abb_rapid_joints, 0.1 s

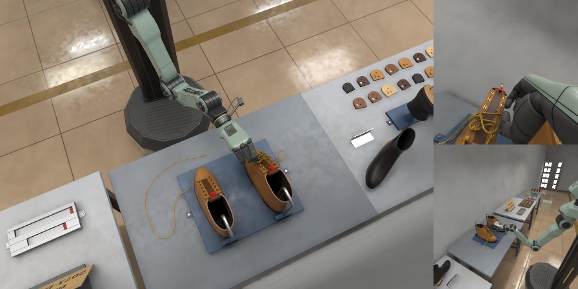R joints -26 22 112 -9 -52 18, 721 306 153, 64 34 -69, 72 8 69, 0, tips 22 42 129, 24 71 131, 8 52 88, -14 48 78. Torso joints 460. Camera 1082 100 1236, -38 8 -92, 23 97 -2
MoveAbsJ [-25.9,22.0,112.3,-9.2,-52.5,17.9], vmax, fine, tool0;
g_MoveTo 0.2;
Set_thumb [21.9,42.1,128.8];
Set_index [24.3,70.5,130.9];
Set_middle [7.7,52.3,88.2];
Set_ring [-13.8,48.1,78.5];
Set_torso [460.0];

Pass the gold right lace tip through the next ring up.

MoveAbsJ [-21.3,21.1,111.4,4.7,-49.1,13.3], vmax, fine, tool0;
Set_thumb [21.8,42.2,128.8];
Set_index [24.3,70.4,130.9];
Set_middle [7.7,52.3,89.2];
Set_ring [-13.7,48.0,79.9];
